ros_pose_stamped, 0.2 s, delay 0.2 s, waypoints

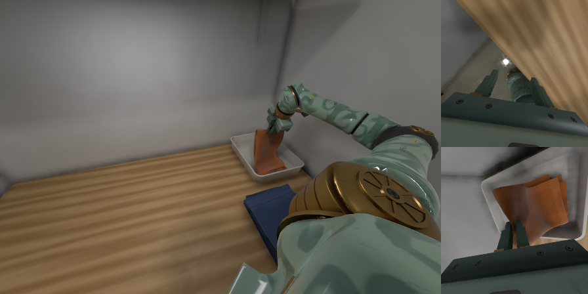R 325 -703 965, 33 -32 -89, -70 55 -46, 9. L 439 243 939, 9 -1 -100, -2 -100 1, 67. Base. Head -54 36. Camera 147 -72 1318, 47 -66 -58, -81 -58 0
right_pose: {position: {x: 0.3248, y: -0.7034, z: 0.9646}, orientation: {x: -0.419, y: 0.876, z: -0.222, w: 0.084}}
right_gripper: {position: 0.0094}
left_pose: {position: {x: 0.4392, y: 0.2431, z: 0.9394}, orientation: {x: 0.999, y: -0.008, z: 0.045, w: 0.006}}
left_gripper: {position: 0.0669}
base: {forward: 0.0000, left: 0.0000, turn_left: 0.000}
head: {pan: -0.949, tilt: 0.620}

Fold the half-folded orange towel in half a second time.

right_pose: {position: {x: 0.3229, y: -0.7022, z: 0.9692}, orientation: {x: -0.423, y: 0.875, z: -0.222, w: 0.085}}
right_gripper: {position: 0.0058}
left_pose: {position: {x: 0.4397, y: 0.2434, z: 0.9389}, orientation: {x: 0.999, y: -0.007, z: 0.044, w: 0.002}}
base: {forward: 0.0000, left: -0.0002, turn_left: 0.000}
